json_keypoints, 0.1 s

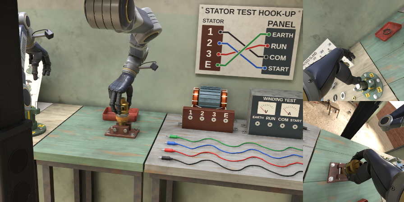R 494 -26 102, 0 0 -100, -98 21 0, 40, tips 16 19 124, 24 73 126, 7 74 125, -10 40 63, -21 39 57. L 398 285 223, 0 0 -100, -97 -23 0, 68, tips 15 -5 124, 24 -88 126, 6 -88 125, -10 -40 66, -22 -39 60. Base. Camera -718 -680 548, 88 39 -28, 41 -91 3
{"right": {"points": [494.7, -25.3, 222.5, 523.6, -31.8, 102.4, 465.4, -19.4, 102.5], "thumb": [15.7, 18.8, 124.4], "index": [24.2, 73.2, 125.6], "middle": [6.6, 73.5, 125.4], "ring": [-9.7, 40.0, 63.5], "little": [-21.3, 39.5, 57.1]}, "left": {"points": [397.9, 285.0, 342.9, 355.0, 274.9, 222.9, 440.6, 294.8, 222.8], "thumb": [14.6, -5.3, 124.4], "index": [24.1, -88.4, 125.5], "middle": [6.0, -87.9, 125.4], "ring": [-10.1, -40.0, 66.0], "little": [-21.6, -38.9, 59.6]}, "base": [0.0, 0.0, 0.000]}

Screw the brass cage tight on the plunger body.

{"right": {"points": [495.2, -25.3, 221.7, 516.3, -32.1, 101.6, 473.3, -19.0, 101.7], "thumb": [17.7, 44.5, 117.4], "index": [22.2, 59.3, 122.6], "middle": [5.4, 59.7, 120.6], "ring": [-9.7, 40.0, 60.5], "little": [-20.3, 40.5, 55.1]}, "left": {"points": [397.7, 285.0, 343.0, 354.9, 274.9, 223.1, 440.4, 294.8, 223.0], "thumb": [14.7, -4.7, 124.4], "index": [24.0, -89.0, 125.5], "middle": [6.0, -88.0, 125.4], "ring": [-10.1, -39.9, 66.1], "little": [-21.3, -39.0, 59.6]}, "base": [-0.1, 0.0, 0.000]}
